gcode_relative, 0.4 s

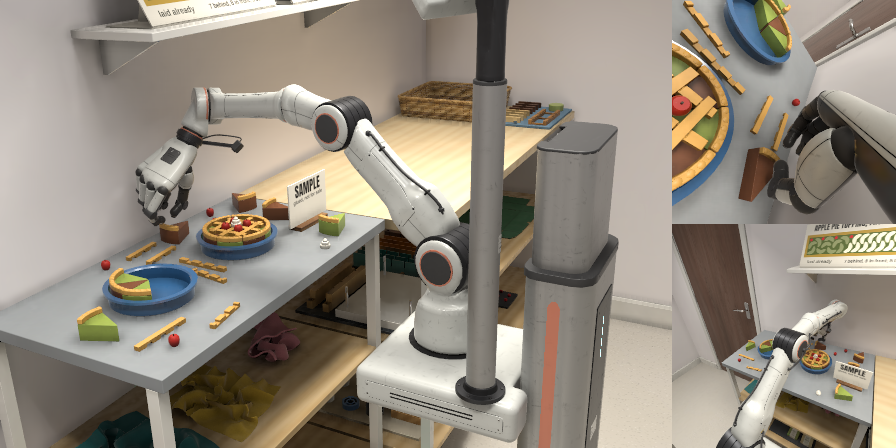R 793 9 919, 31 -6 -95, 2 100 -6, 11, tips 25 43 155, 25 89 156, 9 62 105, -14 57 94, -30 56 84. Base. Camera -468 1326 1564, 48 -80 -35, -86 -50 -4

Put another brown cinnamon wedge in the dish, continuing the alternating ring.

G91 G1 X0.9 Y-0.9 Z-20.4 A0.0 B0.1 C0.5 S10.8
